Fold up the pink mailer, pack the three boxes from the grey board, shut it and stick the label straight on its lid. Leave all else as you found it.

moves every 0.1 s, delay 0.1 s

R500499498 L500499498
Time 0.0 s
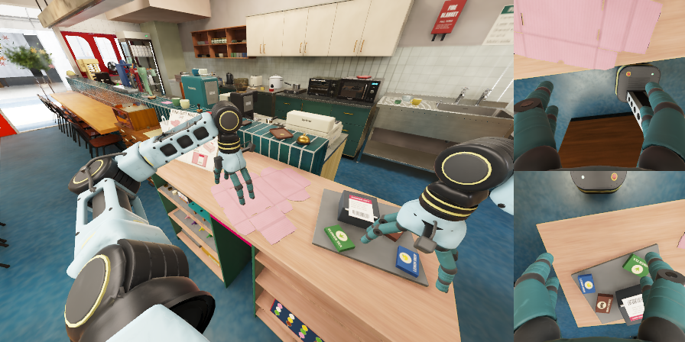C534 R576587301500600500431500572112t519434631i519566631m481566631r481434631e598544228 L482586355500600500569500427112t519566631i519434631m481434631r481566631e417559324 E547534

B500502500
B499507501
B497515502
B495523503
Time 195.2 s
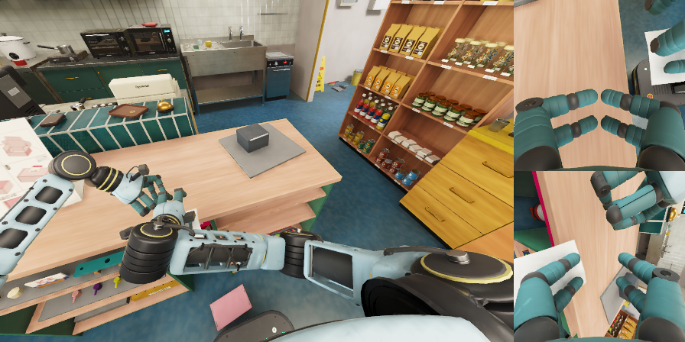C545 R446604316476562575481421559046t519469631i519531631m481531631r481469631e525607287 L425612329552583522528508404002t519509609i519491609m481490609r481510609e388581242 E480545

L452484480512493507500e479485456
L465488485509495506500
hold
Rr500499500
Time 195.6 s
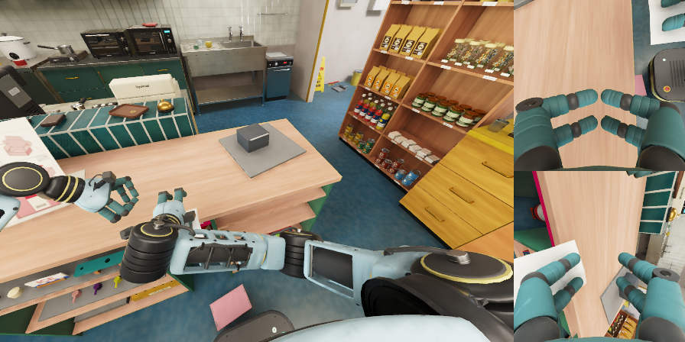C545 R446603316476562575481421559046t519469631i519531631m481531631r481469631e525607287 L409607323543582537534523409002t519509609i519491609m481490609r481510609e381577228 E480545

hold
hold
hold
Rr500500501 Lt500501500
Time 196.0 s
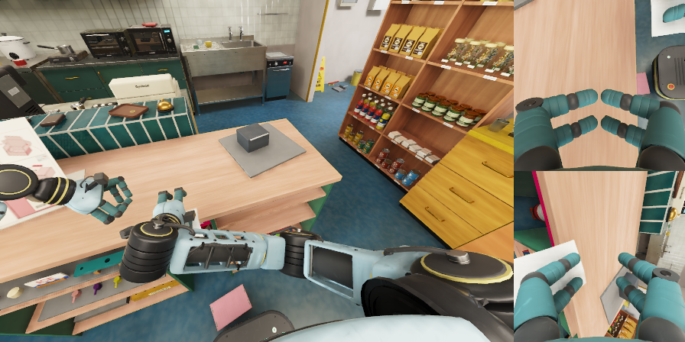C545 R446603316476562575481421559046t519469631i519531631m481531631r481469630e525606287 L407606323542582538535525409002t519509609i519491609m481490609r481510609e380576226 E480545

Lt500506508i500494508m500494508r500506508
Rr500500501 Lt500523519i500477519m500477519r500523519
Lt500542522i500457522m500457522r500543522
Lt500548512i500454514m500455514r500545514
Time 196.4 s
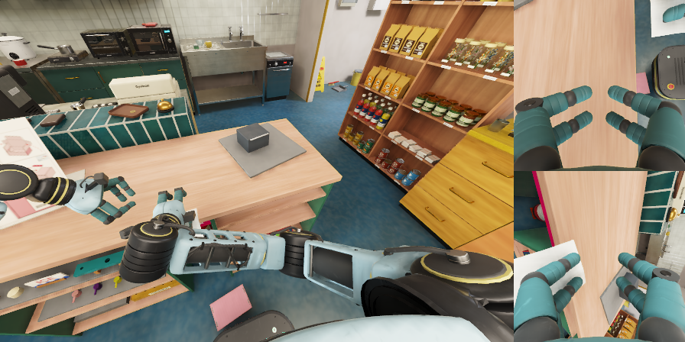C545 R446603316476562575481421559046t519469631i519531631m481531631r481468631e525606287 L407606323542582538535524409029t519524624i519478623m481478623r481522622e380576227 E480545

hold
Lt500516498i500479499m500479499r500521499
hold
Lt500502500m500494499
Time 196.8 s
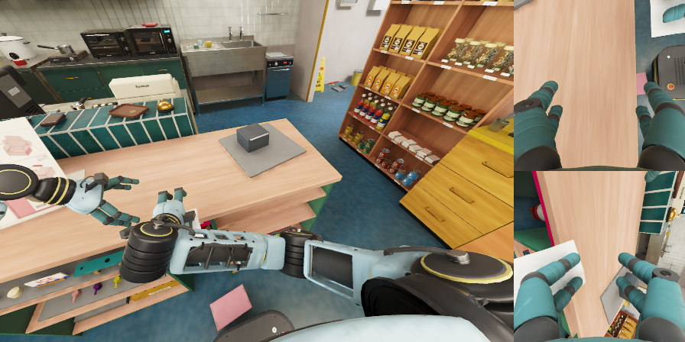C545 R446603316476562575481421559046t519469631i519531631m481531631r481468632e525606287 L407606323542582538535524409112t519565631i519436632m481436632r481564631e380576227 E480545

R501499500r500500499 L501499498501500500500t500495500i500505499m500505499r500494499
R500499504 L501501494506497503500t500488500i500512500m500511500r500488500
R498497509 L502504488512493507500t500488500m500511500r500489500
R495496515 L503505483517490510500t500489500i500511500m500511500r500489500
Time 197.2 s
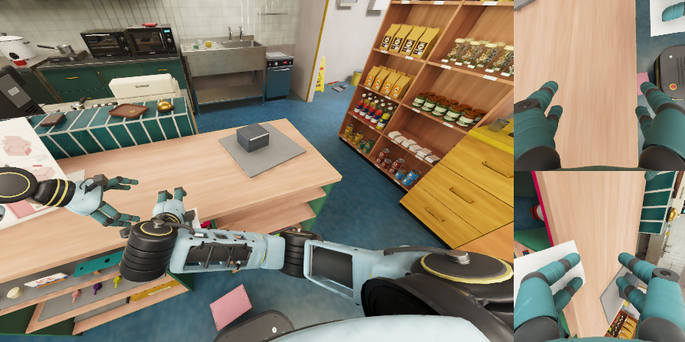C545 R446603317476562575481421559046t519469631i519531631m481531631r481469631e525606287 L407607322540582542536528411098t519557631i519442632m481442632r481557631e380576225 E480545

R493494520r500501500e496491509 L504505481519489511500t500489500i500510500m500510500r500489500
R492493525 L504505480520489511500t500489500i500510500m500510500r500489500
R492492528 L505506480520490511500t500489500i500510500m500510500r500489500
R491492529 L506506481520490511500t500489500i500510500m500510500r500489500
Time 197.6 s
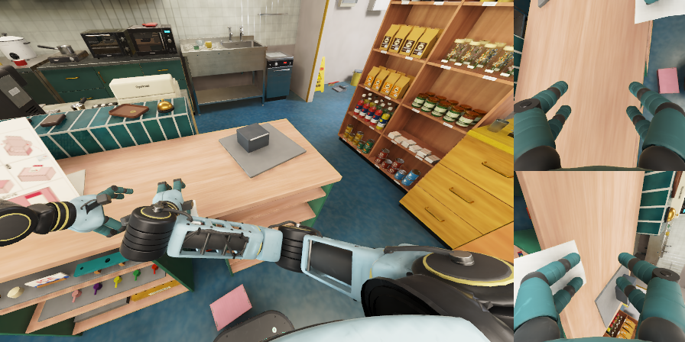C545 R444602324477562575481422559046t519469631i519531631m481531631r481469631e524604289 L406609317523575562542550424073t519543631i519454632m481454632r481545631e378571210 E480545

R491492530 L508506481520490510500t500489500i500510500m500510500r500489500
R491492529 L516506484520491510500t500488500i500511500m500511500r500489500
R491492529r500499500 L524506488520491510500t500488500i500511500m500511500r500488500
R491492530 L530505492520491511500t500494499i500512499m500512499r500488499
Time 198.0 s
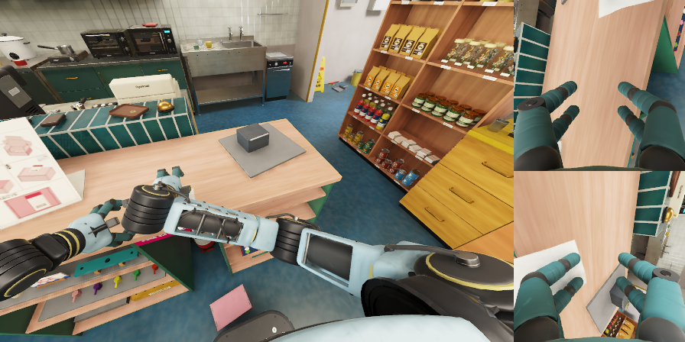C545 R440600334477562575481422559046t519469631i519531631m481531631r481469631e522601292 L408612312506562578542570442047t519529632i519466632m481466632r481532632e377562200 E480545

R490492530 L531504494521490511500t500494499i500512499m500512499r500494499
R491492530 L530502495522489511500t500496500i500506500m500506500r500494500
R491492529r500500501 L530502495522489511500t500499500i500502500m500502500r500499500
R491491529 L529502495522488511500t500495499i500508498m500508498r500491498
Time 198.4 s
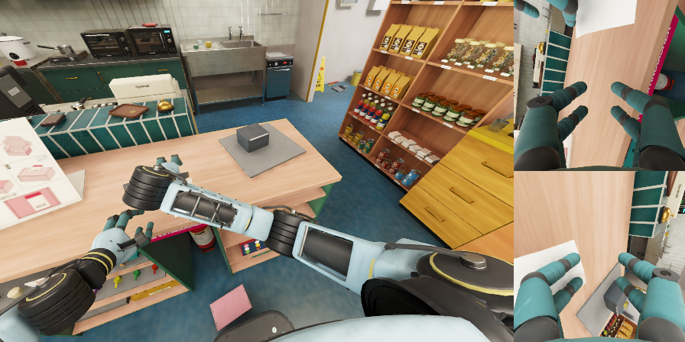C545 R437597344477562575481422559046t519469631i519531631m481531631r481469631e519596294 L417614310491543590538585463029t519522631i519477631m481477631r481523631e379571200 E480545

R491491529 L529503495522488511500t500499500i500501500m500501500r500499500
R491492529 L529502499520489510500t500495499i500508498m500508498r500493498
R491492527e493480509 L530501504518490509500t500502501i500499501m500499501r500502501
R493494522e495482509 L530500511516492509500e539549516
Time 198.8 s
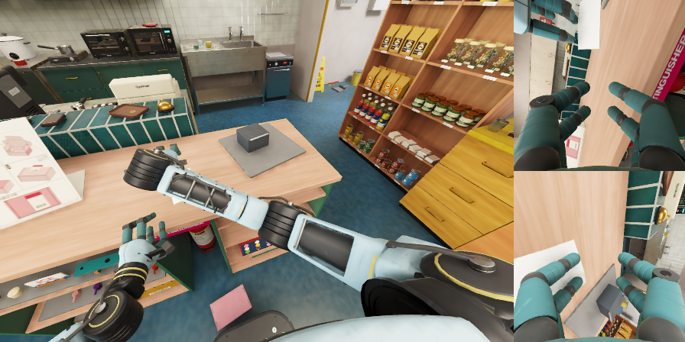C545 R433595353477562575481422559046t519469631i519531631m481531631r481469632e516591297 L426614310475521595531594487020t519518630i519482630m481482630r481518630e388592200 E480545

R495495518e497484509 L530499517514493508500i500497501e538543522
R498496511 L530497522513493507500t500501500
Rr500500499 L529497524512494507500
L529497524512494507500
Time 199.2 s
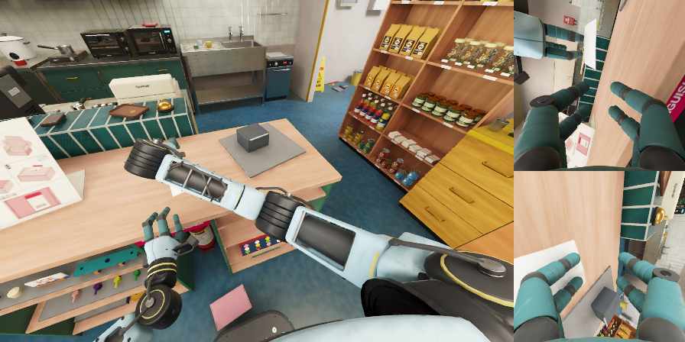C545 R431594359477562575481422559047t519469631i519531631m481531631r481469632e514585299 L434614315466503594523597505025t519521631i519479631m481480631r481521631e401607206 E480545

R501499500 L529497524511494507500
L529497524511494506500
L528497523511494506500
L521498516
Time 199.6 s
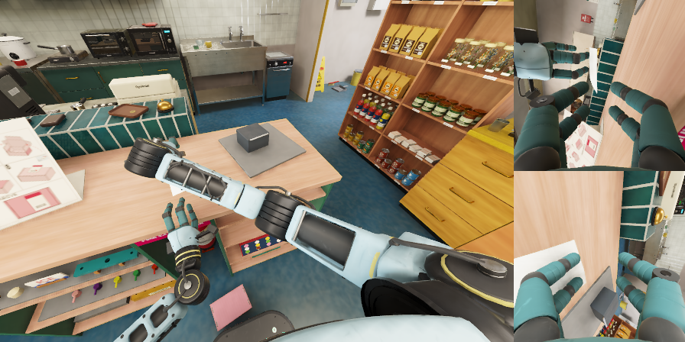C545 R431593359476562575481421559047t519469631i519531631m481531631r481469631e514585299 L444613324458487590514597520026t519521631i519479631m481479631r481521631e416617218 E480545

hold
L506499503502500501500
hold
hold
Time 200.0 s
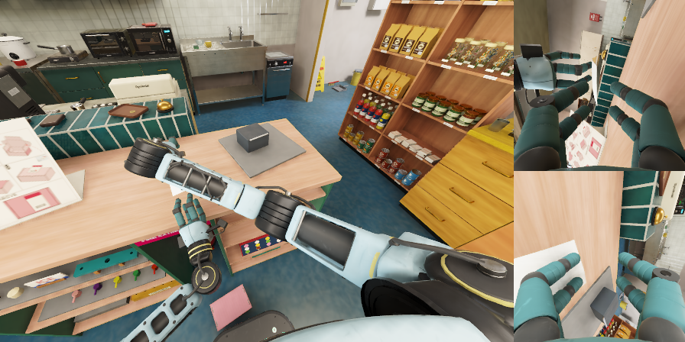C545 R431593359476562575481421559047t519469631i519531631m481531631r481469631e514585299 L447612326457483589511596524026t519521631i519479631m481479631r481521631e419618221 E480545

hold
L497497505t500496500i500504500m500504500r500496500
L494495511t500497499i500505498m500506498r500495498
Rr500500501 L492493516t500496500i500503500m500503500r500496500
L492493517t500497499i500505498m500505498r500495498
